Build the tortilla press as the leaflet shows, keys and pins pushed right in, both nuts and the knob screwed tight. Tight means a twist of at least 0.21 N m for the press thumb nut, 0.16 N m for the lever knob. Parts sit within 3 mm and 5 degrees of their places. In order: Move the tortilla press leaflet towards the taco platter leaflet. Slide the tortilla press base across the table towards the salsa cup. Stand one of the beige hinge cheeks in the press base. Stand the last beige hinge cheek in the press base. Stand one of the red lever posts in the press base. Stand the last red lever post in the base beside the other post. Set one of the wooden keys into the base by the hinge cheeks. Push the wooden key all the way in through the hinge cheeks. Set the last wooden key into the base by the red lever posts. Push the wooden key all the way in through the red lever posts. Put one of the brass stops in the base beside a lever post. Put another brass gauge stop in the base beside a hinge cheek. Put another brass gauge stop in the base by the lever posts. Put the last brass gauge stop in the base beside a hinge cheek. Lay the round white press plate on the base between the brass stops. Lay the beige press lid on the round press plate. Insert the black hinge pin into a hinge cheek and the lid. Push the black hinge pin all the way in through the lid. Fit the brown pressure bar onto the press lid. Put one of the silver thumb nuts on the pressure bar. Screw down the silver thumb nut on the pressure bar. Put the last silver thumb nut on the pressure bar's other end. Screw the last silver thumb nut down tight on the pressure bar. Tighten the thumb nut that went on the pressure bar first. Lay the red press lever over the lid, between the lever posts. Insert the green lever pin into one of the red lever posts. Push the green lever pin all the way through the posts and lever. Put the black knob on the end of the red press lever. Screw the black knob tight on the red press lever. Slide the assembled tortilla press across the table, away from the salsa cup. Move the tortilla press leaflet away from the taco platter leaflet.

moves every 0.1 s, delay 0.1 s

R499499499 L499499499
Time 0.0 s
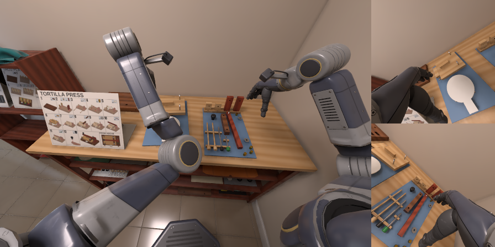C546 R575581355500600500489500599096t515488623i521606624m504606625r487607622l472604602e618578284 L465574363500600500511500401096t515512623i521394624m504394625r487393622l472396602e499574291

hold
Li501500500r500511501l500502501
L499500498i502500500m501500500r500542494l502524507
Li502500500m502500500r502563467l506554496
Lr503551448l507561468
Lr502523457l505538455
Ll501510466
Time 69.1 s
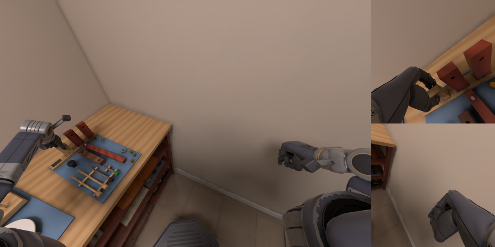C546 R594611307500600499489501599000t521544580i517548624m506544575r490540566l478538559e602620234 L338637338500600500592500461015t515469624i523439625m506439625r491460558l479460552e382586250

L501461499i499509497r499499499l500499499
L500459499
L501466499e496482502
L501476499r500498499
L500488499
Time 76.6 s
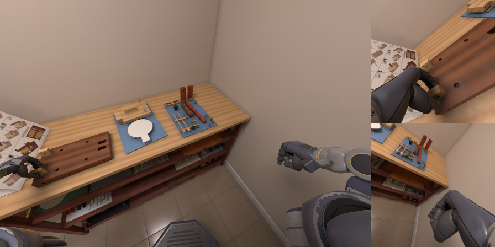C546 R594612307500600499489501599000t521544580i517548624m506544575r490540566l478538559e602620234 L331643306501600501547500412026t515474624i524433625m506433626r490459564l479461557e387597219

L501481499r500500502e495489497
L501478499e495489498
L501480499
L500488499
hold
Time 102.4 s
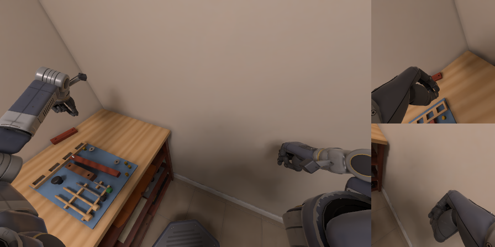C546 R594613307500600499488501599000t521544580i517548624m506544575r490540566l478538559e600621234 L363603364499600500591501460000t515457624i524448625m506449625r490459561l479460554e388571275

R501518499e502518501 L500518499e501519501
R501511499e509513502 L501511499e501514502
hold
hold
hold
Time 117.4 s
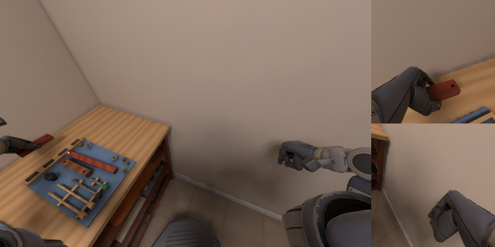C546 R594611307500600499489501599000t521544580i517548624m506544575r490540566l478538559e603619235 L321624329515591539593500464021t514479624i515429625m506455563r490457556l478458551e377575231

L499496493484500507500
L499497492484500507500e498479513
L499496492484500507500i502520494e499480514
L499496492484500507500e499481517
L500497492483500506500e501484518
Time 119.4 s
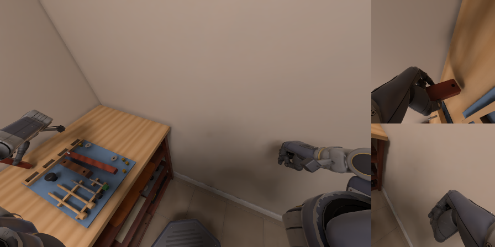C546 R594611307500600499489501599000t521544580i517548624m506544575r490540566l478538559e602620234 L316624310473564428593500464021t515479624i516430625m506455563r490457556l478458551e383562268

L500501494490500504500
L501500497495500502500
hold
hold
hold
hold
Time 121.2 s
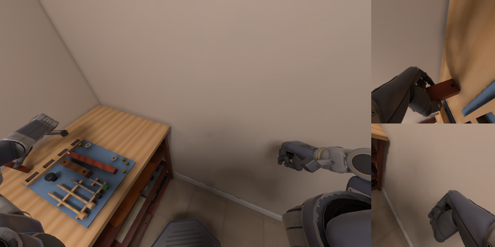C546 R594611307500600499489501599000t521544580i517548624m506544575r490540566l478538559e602620234 L316628308473559423594498466026t515482624i515427625m506455563r490457556l478458551e386567272

Lt500504500i500495500m500501505r500500503l500502504
Lt500502500m500502507r500501504l500501503
Lt499500500m500501509r500502507l501502506
Lt500499500m500500506r500501504l501500503
Lm500499504r500499503l500500503
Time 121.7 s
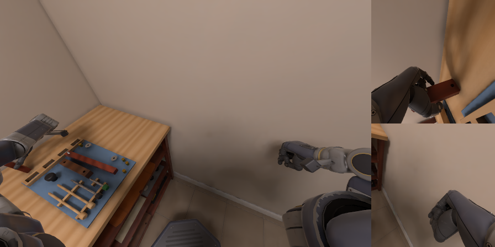C546 R594611307500600499489501599000t521544580i517548624m506544575r490540566l478538559e602620234 L316628308473559423594498466030t515485624i516423625m506457571r490459562l478460556e386567272

Lr500500502l500500502
Ll500501503
Lm500500501l500500501
Lr500501501l501500501
L501499500r500501501
L503496504r500501501
L505492509r500500501
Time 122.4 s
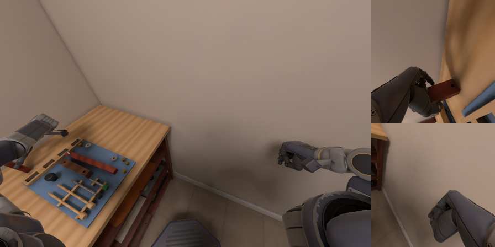C546 R594611307500600499489501599000t521544580i517548624m506544575r490540566l478538559e602620234 L316627308473559423594498466030t515484624i515423625m506456574r490460565l479461559e386567272

L505489512
L505489512
L505490511
L505492508
L503495503
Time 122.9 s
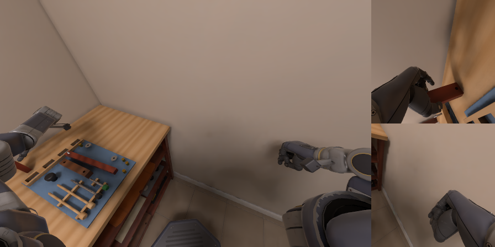C546 R594611307500600499489501599000t521544580i517548624m506544575r490540566l478538559e602620234 L318622315473559423594498466030t515484624i515423625m506456574r490460566l479461560e390566278

hold
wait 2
Lt500501500i500498500m500500501
Lt500507501i501491501m499499511
Lt500516501i504485501m498486534
Lt500523499i507478499m499463546
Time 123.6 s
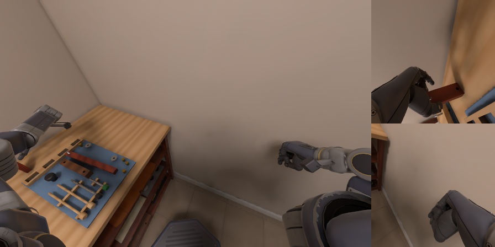C546 R594611307500600499489501599000t521544580i517548624m506544575r490540566l478538559e602620234 L318622316473559423594498466036t515488625i516417626m506457582r490460566l479461560e390566278

Lt500521498i506481498m501443537
Li504488498m502458518
Li502495499m501474502
Lm500488499
Lm500493499
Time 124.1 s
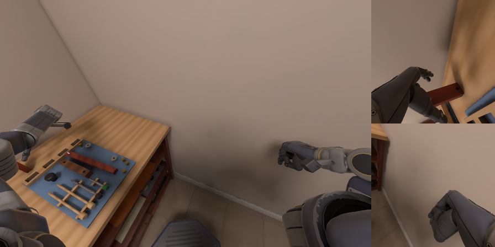C546 R594611307500600499489501599000t521544580i517548624m506544575r490540566l478538559e602620234 L318622316473559423594498466096t515512623i523394624m506399626r490460566l479461560e390566278

hold
hold
Le500506500
Le499511498
Le499513498
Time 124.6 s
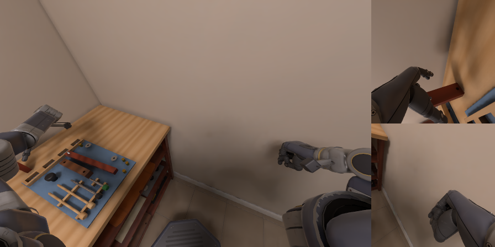C546 R594612307500600499489501599000t521544580i517548624m506544575r490540566l478538559e602620234 L318622316473559423594498466096t515512623i524394624m506394626r490460566l479461560e390567278

L500499499e500514498
Le501515498
Le501514499
Le502513499
Le503514499
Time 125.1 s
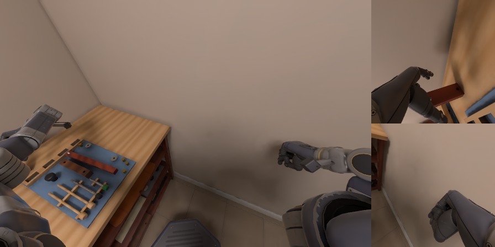C546 R594611307500600499489501599000t521544580i517548624m506544575r490540566l478538559e602620234 L318622316473559424594498466096t515512623i524394624m506394626r490460566l479461560e390575276

Le503512501
L501500499e504512502
Le504509502
hold
hold
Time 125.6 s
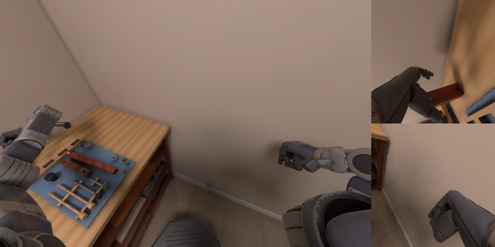C546 R594611307500600499489501599000t521544580i517548624m506544575r490540566l478538559e602620234 L318622316473559423594498466096t515512623i524394624m506394626r490460566l479461560e391581276

L504494497501506498500t500495501i500502501m500501500
L508488494503513494500t500485501i500510501m500510499
L511484489504518491500t500484501i500511501m500511500
L513481488505521490500t500487500i500512500m500512500
L515478488505524489500t500488500i500511500m500513500
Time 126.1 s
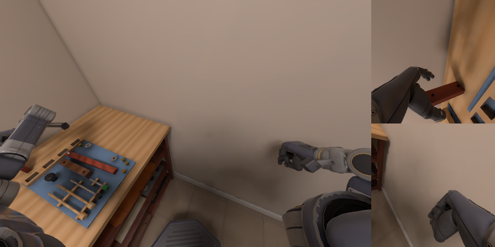C546 R594611307500600499489501599000t521544580i517548624m506544575r490540566l478538559e602620234 L321618314465563431586493450081t515499624i524403626m506402625r490460566l479461560e384583261

L516476487506527487500t500486500i500512500m500512500
L517474486506529486500t500485500i500512500m500512500e493501451
L517474486506530486500t500489500i500511500m500512500e496499456
L512477484506530486500t500498500i500512500m500512500e500501461
L505483482506530486500t500499500i500505500m500505500e502502467
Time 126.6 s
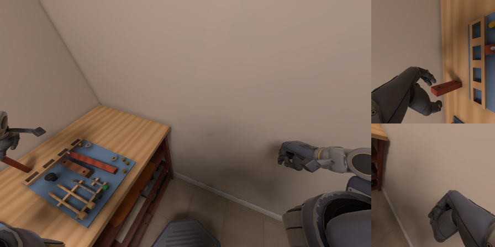C546 R594611307500600499489501599000t521544580i517548624m506544575r490540566l478538559e602620234 L329605309453581464543485411040t515479624i524423626m506423625r490460566l479461560e380585231

L493492487507530486500t500498500i500505500m500504500
L480500495507530486500t500495499i500502499m500502499
L474504500506528487500t500498500i500502500m500502500
L475504502506524489500t500495499i500503499m500503499r500500499
L479503502505521491500t500501500i500499500m500500501r499500500
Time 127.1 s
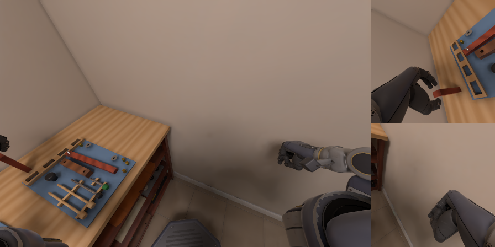C546 R594611307500600499489501599000t521544580i517548624m506544575r490540566l478538559e602620235 L322603306465594497487492401032t515476624i524430625m506429625r490460566l479461560e379582231

L484502501504517493500i500499500
L489501500503512495500i500499501r500500501
hold
hold
Lm500501500
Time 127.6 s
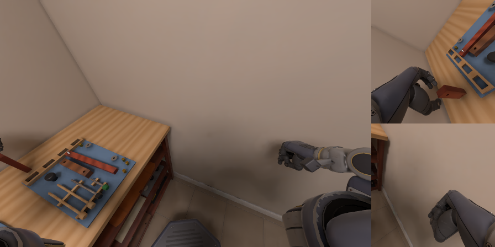C546 R594611307500600499489501599000t521544580i517548624m506544575r490540566l478538559e602620234 L316605307475596510465500406032t515477624i524429626m506429626r490460566l479461560e378575239

hold
L501502500
L503510502500501501500
L504517502
L503519500
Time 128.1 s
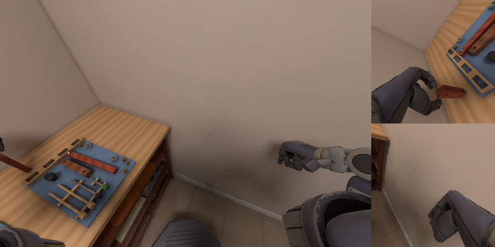C546 R594611307500600499489501599000t521544580i517548624m506544575r490540566l478538559e602620235 L316608308474596510464500407032t515477624i523430626m506430626r490460566l479461560e378578239

L502516499
L501509499
hold
hold
Lt500496501i500506500m500506500
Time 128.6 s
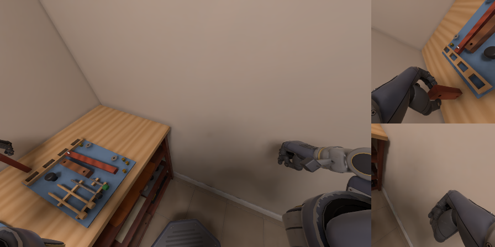C546 R594611307500600499489501599000t521544580i517548624m506544575r490540566l478538559e602620235 L317614308474596510464500407032t515477624i523430626m506430626r490460566l479461560e379581239

hold
Lt500496500i500506499m500506499
Lt500494500i500506500m500506500
Lt500494500i500505500m500506500
Li500505500m500505500
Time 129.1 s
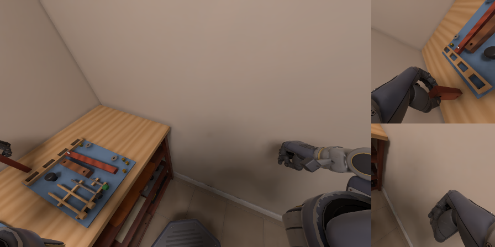C546 R594611307500600499489501599000t521544580i517548624m506544575r490540566l478538559e602620235 L317614308474596510464500407017t515471625i524438626m506439626r490460566l479461560e379581239

Lt500496499i500502499m500502499
Lt501489496i499505498m500504497r500500497l500500498
Lt502482494i499507497m500507496
Lt502482494i499508497r500500497l501500497
Li499509497m499509496r500500497
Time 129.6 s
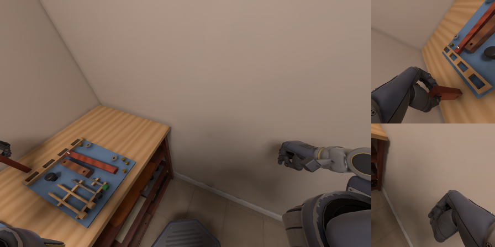C546 R594611307500600499489501599000t521544580i517548624m506544575r490540566l478538559e602620234 L317614308474596510464500407015t515469624i524439625m507439625r490460563l479461557e379581239

Lr500500497l501500498
Lt501483495r500500497l500500498
Lr500500497l500500498
hold
Lr500499497l500499498
hold
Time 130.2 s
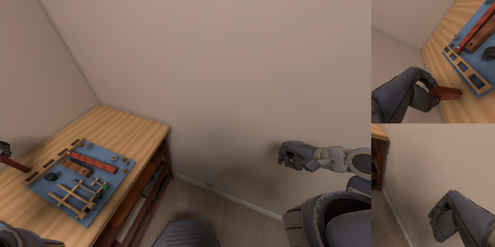C546 R594611307500600499489501599000t521544580i517548624m506544575r490540566l478538559e602620234 L317614308474596510464500407015t515470624i524439625m506440625r491460558l479460553e379581239

L501498499
L501497499r499499499l500499498
hold
hold
L501488499r500499499
L501476499
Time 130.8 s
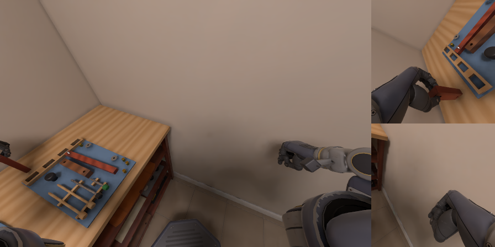C546 R594611307500600499489501599000t521544580i517548624m506544575r490540566l478538559e602620234 L317613308474596510464500407015t515470624i524439625m506440625r490459557l478459551e378580239

L502467499e497482499
L502462499e496477501
L501455499e497472504
L501453500
L502461500
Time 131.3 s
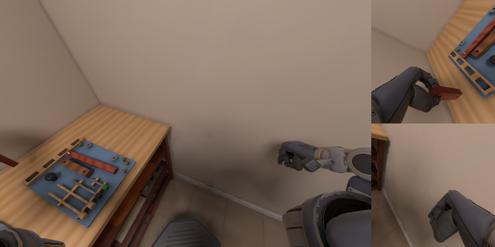C546 R594611307500600499489501599000t521544580i517548624m506544575r490540566l478538559e602620235 L317593308474596510464500407015t515470624i524439625m506440625r490458556l478459551e377567241

L502473499
L501486498
hold
hold
hold
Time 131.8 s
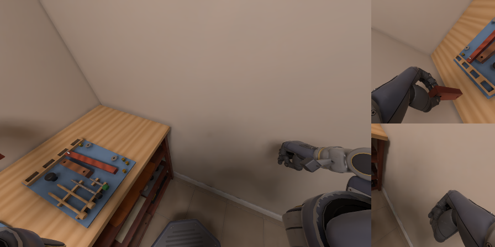C546 R594611307500600499489501599000t521544580i517548624m506544575r490540566l478538559e602620234 L317584308474596510464500407015t515470624i524439625m506440625r490458556l478459551e377562242

hold
L501498499
B499499506
B496498517
B492498529
L501498497501500501500 B489497539
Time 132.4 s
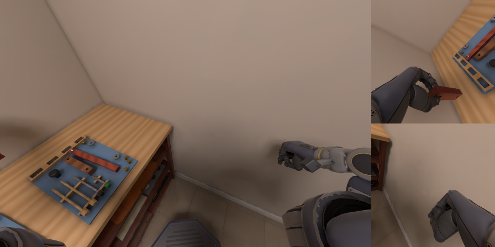C546 R594611307500600499489501599000t521544580i517548624m506544575r490540566l478538559e602620233 L317583308474596509464499407015t515470624i524439625m506440625r490458556l478459551e376562241

B486495549
B484494559
B482494566
B481493571
B480492574
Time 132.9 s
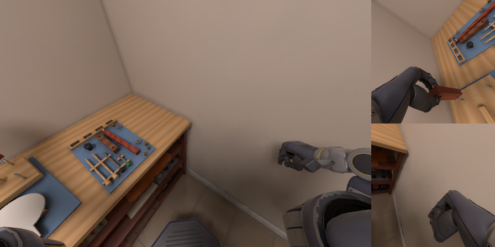C546 R594611307500600499489501599000t521544580i517548624m506544575r490540566l478538559e602620234 L317583308474596510464500407015t515470624i524439625m506440625r490458556l478459551e377563242

B480492577
B480493577
B480493574
B481493569
Lt503482494i498509497m500508497r500499500 B483494564
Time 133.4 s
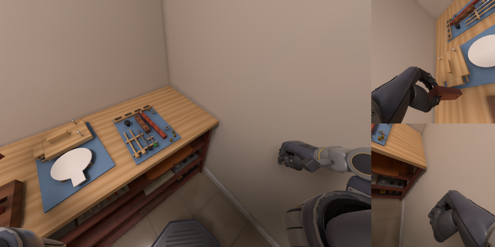C546 R594611307500600499489501599000t521544580i517548624m506544575r490540566l478538559e603620235 L317584308474596510464500407015t515470624i524439625m506440625r490458556l478459551e377563242

B485495557
B487495548
B489496537
B493498526
B496499515
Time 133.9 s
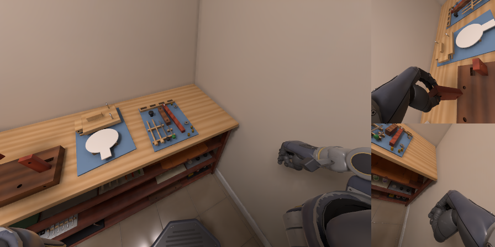C546 R594611308500600499489501599000t521544580i517548624m506544575r490540566l478538559e602620235 L317583308474596510464500407015t516469624i524439625m506440625r490457556l478459551e376563243

hold
L501499500499500500500
hold
hold
L501499498
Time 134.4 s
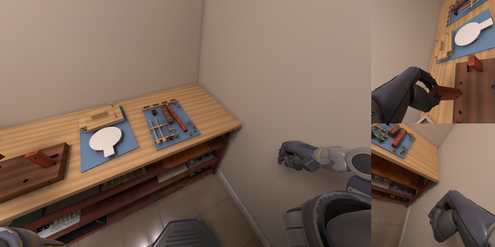C546 R594611307500600499489501599000t521544580i517548624m506544575r490540566l478538559e602620234 L317583308474596509464499407015t516469624i524439625m506440625r490457556l478459551e376562242

hold
Lt501483495
hold
hold
L509501502500494500500
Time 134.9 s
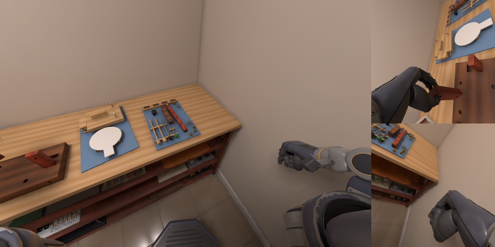C546 R594611307500600499489501599000t521544580i517548624m506544575r490540566l478538559e602620234 L317584308474596510464499407015t515469624i524439625m506440625r490457556l478459551e377562242

L517505507500487500500
L525510510500480500500
L532512514500475500500
L536516516501472500500
L536519517501470500500e505522490
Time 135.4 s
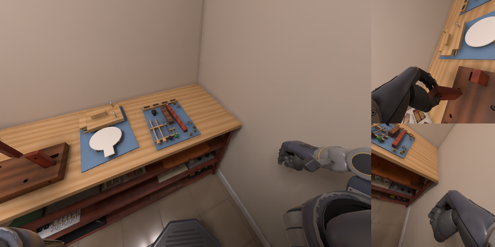C546 R594611307500600499489501599000t521544580i517548624m506544575r490540566l478538559e602620235 L328589314472596500497499400015t515469624i524439625m506440625r490457556l478459551e377575234

L534521516501471499500e504516498
L530520514501473499500e503511505
L523516510501479500500
L515510507501486500500
L508505503500492500500
